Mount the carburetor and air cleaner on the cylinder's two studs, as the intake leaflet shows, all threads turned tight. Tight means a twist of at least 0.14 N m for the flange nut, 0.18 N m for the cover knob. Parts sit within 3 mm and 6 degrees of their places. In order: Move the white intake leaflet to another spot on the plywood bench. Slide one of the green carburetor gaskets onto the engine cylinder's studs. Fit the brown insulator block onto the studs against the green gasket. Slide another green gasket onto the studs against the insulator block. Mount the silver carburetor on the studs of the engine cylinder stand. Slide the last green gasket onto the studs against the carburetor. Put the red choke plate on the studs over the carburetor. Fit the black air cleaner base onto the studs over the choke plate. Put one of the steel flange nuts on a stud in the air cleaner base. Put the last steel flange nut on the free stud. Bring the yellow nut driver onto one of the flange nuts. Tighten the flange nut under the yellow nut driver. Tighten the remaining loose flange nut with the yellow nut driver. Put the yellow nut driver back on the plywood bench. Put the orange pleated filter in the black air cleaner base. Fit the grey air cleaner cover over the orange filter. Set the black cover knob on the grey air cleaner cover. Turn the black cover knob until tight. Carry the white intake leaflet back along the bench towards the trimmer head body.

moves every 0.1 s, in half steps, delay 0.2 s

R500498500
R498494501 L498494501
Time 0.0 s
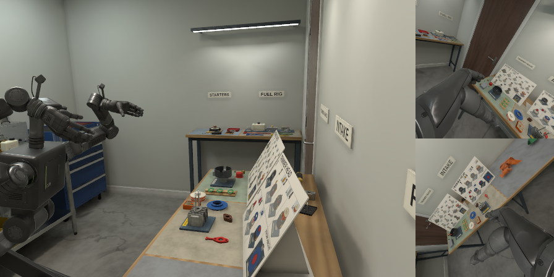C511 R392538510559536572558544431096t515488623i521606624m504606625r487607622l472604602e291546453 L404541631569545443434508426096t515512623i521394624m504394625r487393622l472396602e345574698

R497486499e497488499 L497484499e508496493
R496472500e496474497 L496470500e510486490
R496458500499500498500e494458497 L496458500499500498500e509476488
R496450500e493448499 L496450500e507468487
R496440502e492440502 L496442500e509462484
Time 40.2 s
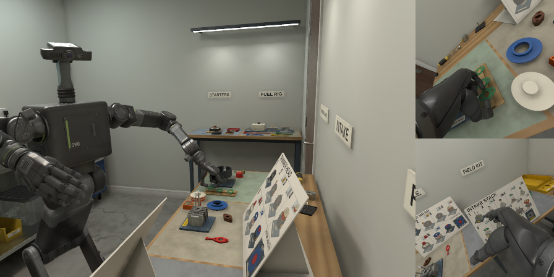C511 R424560420571557540549500413096t515488623i521606624m504606625r487607622l472604602e299530422 L506627579500600499403500526015t517476607i518435608m506456566r490459560l479459554e445556652

L485448394
L486450391
L484450392e551542415
L484448392
L484450392
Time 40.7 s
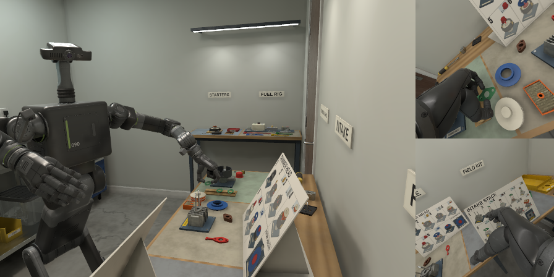C511 R424560420571557540549500413096t515488623i521606624m504606625r487607622l472604602e299530422 L502615556500600499404500526015t517476607i518435608m506456566r490459560l479459554e455567637

L484450392
L483450395
L484452399
L485458406
L487470418
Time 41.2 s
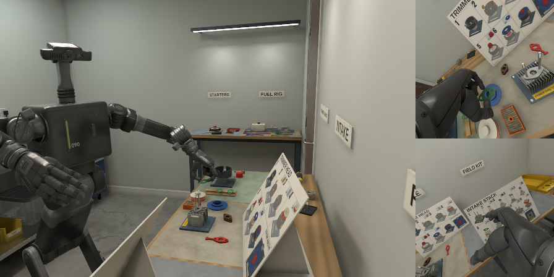C511 R424560419571557540549500413096t515488623i521606624m504606625r487607622l472604602e299530422 L498603531500600499404500526015t517476607i518435608m506456566r490459560l479459554e465573612

L488482436e514494431
L491492464
L497496486
L500498500
hold
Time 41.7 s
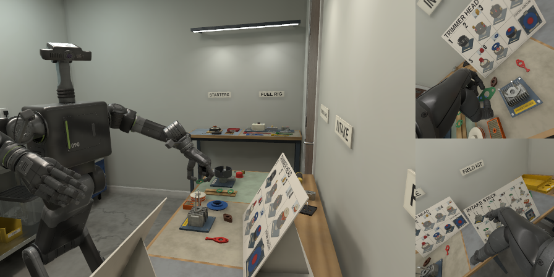C511 R424561419571557540549500413096t515488623i521606624m504606625r487607622l472604602e299530422 L496598515500600500403500526015t517476607i518435608m506456566r490459560l479459554e468572598

hold
Lt499499499i501505498r500499499
hold
L498500505
hold
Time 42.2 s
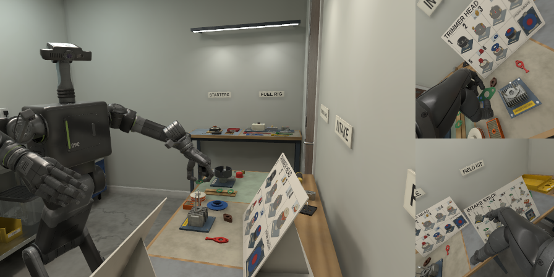C511 R424561419571557541549500413096t515488623i521606624m504606625r487607622l472604602e299530422 L496598515500600499404500526016t517476607i518435608m506456566r490458559l479459553e468572598

hold
hold
L496502480500498500500
L492506456
L489510442499496498500
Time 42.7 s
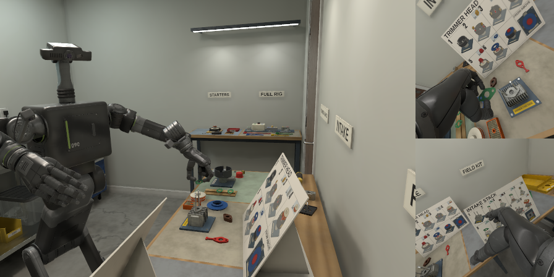C511 R424560419571557540549500413096t515488623i521606624m504606625r487607622l472604602e299530422 L495598514500600499403500526016t517477607i518435608m506456566r490458559l479459553e468573597

L491512450
L494512469
L497512486
L499508498
hold
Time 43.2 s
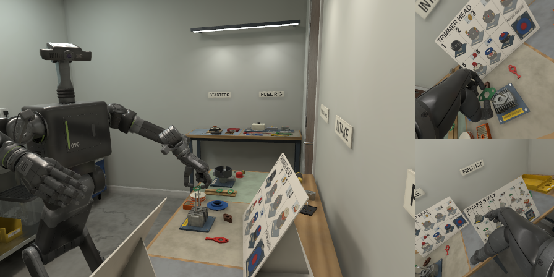C511 R424561419571557541549500413096t515488623i521606624m504606625r487607622l472604602e299530422 L494601504501600499403501524016t517477607i518435608m506456566r490458559l479459553e468574587

hold
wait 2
L498500501
L496502502
L496504502
L499504503
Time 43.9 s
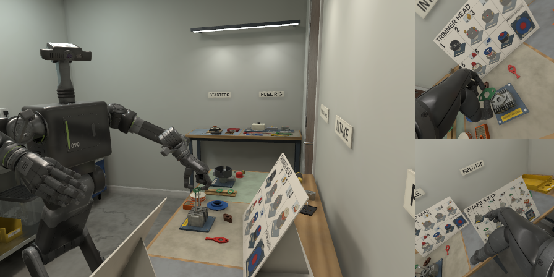C511 R424561419571557540549500413096t515488623i521606624m504606625r487607622l472604602e299530422 L494602504501600499403501524016t517477607i518435608m506456566r490458559l479459553e467575587

L499506503
L499506503
L499504503499498498500
hold
hold
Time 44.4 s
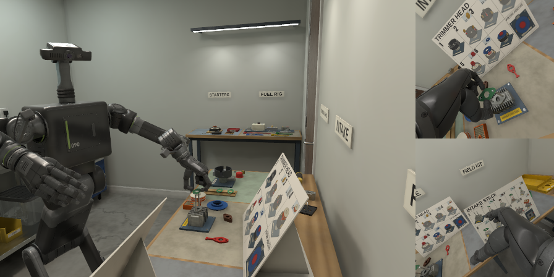C511 R424561419571557540549500413096t515488623i521606624m504606625r487607622l472604602e299530422 L493604504501600499403501524016t517477607i518435608m506456566r490458559l479459553e467576587

hold
hold
L499502503
L499508503
L499522503
